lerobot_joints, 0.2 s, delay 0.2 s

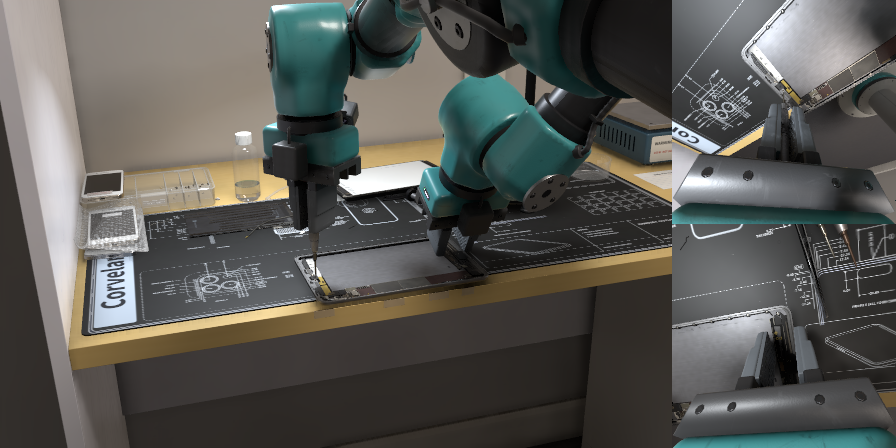R joints -7 64 88 -89 29 100, 809 -116 22, 45 -14 -88, -29 -96 0, 24. L joints -15 76 42 -21 69 -43, 832 62 83, 0 0 -100, -92 -40 0, 10. Camera 123 465 393, 80 -48 -37, -53 -85 -4
{"right_j1.pos": -7.3, "right_j2.pos": 63.8, "right_j3.pos": 88.4, "right_j4.pos": -88.5, "right_j5.pos": 29.0, "right_j6.pos": 100.1, "right_grip.pos": 26, "left_j1.pos": -14.6, "left_j2.pos": 75.8, "left_j3.pos": 41.7, "left_j4.pos": -20.8, "left_j5.pos": 69.2, "left_j6.pos": -43.3, "left_grip.pos": 11}

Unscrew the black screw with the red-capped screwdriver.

{"right_j1.pos": -7.3, "right_j2.pos": 63.9, "right_j3.pos": 88.3, "right_j4.pos": -88.5, "right_j5.pos": 29.1, "right_j6.pos": 100.1, "right_grip.pos": 0, "left_j1.pos": -14.6, "left_j2.pos": 74.9, "left_j3.pos": 43.5, "left_j4.pos": -20.9, "left_j5.pos": 68.0, "left_j6.pos": -92.9, "left_grip.pos": 0}
